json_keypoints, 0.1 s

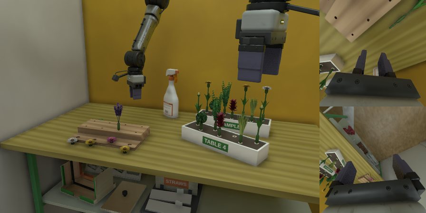R 605 57 387, 0 0 -100, 0 -100 0, 94. L -59 397 167, 0 -1 -100, -90 44 -1, 32. Base. Camera 753 -421 454, -60 74 -28, 78 63 1
{"right": {"points": [604.9, 56.9, 506.8, 604.9, 114.0, 386.9, 604.9, 0.0, 386.8]}, "left": {"points": [-59.2, 397.6, 287.3, -82.0, 408.2, 167.1, -35.2, 385.4, 167.5]}, "base": [0.0, 0.0, 0.000]}

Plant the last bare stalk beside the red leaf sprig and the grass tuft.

{"right": {"points": [604.8, 57.0, 506.6, 604.8, 114.1, 386.6, 604.8, 0.1, 386.6]}, "left": {"points": [-96.2, 386.9, 265.9, -115.5, 400.2, 145.8, -76.4, 372.2, 146.0]}, "base": [0.0, -0.1, 0.000]}
